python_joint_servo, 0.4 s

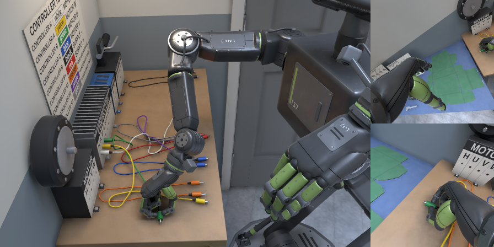R joints 95 15 -122 99 -143 47 -51, 517 48 859, 4 41 -91, 100 -7 1, 2, tips 18 34 107, 18 56 108, 6 45 62, -10 43 55, -23 42 50. L joints 23 119 18 118 116 -79 34, 329 334 1232, 0 0 -100, -100 0 0, 96, tips 15 12 123, 21 -106 124, 4 -106 125, -13 -107 122, -28 -104 102. Torso joints 404. Base. Camera 579 612 1634, -19 -76 -63, -96 26 -2
right.servo_j([1.664, 0.268, -2.128, 1.731, -2.498, 0.812, -0.890])
right.gripper.move(0.002)
right.move_thumb(0.018, 0.034, 0.107)
right.move_index(0.018, 0.056, 0.108)
right.move_middle(0.006, 0.045, 0.062)
right.move_ring(-0.010, 0.043, 0.055)
right.move_little(-0.023, 0.042, 0.050)
left.servo_j([0.407, 2.077, 0.311, 2.065, 2.026, -1.376, 0.591])
left.gripper.move(0.096)
left.move_thumb(0.015, 0.012, 0.123)
left.move_index(0.021, -0.106, 0.124)
left.move_middle(0.004, -0.106, 0.125)
left.move_ring(-0.013, -0.107, 0.122)
left.move_little(-0.028, -0.104, 0.102)
torso.move(0.404)
base.move(0.000, 0.000, 0.000)

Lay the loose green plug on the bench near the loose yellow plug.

right.servo_j([1.663, 0.270, -2.130, 1.729, -2.498, 0.809, -0.892])
right.gripper.move(0.004)
right.move_thumb(0.018, 0.031, 0.107)
right.move_index(0.018, 0.058, 0.108)
right.move_middle(0.006, 0.045, 0.063)
right.move_ring(-0.010, 0.042, 0.055)
right.move_little(-0.022, 0.042, 0.050)
left.servo_j([0.404, 2.078, 0.311, 2.064, 2.026, -1.375, 0.591])
